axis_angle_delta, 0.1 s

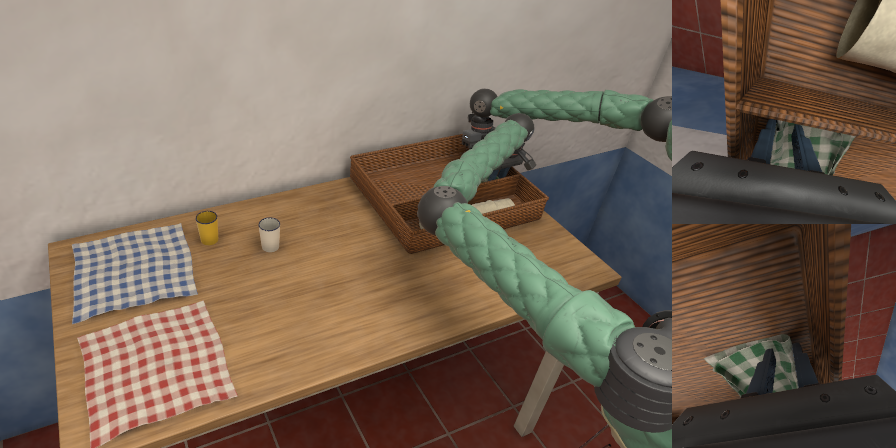R 980 -237 38, -18 2 -98, -11 -99 0, 25. L 882 -228 38, 17 -2 -98, 11 99 0, 24. Base. Camera -129 959 1019, 67 -40 -63, -49 -87 4

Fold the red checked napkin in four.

right position: 0.0 0.0 0.1
left position: 0.0 -0.1 0.0; gripper: 2.7
base: 0.0 0.0 0.0
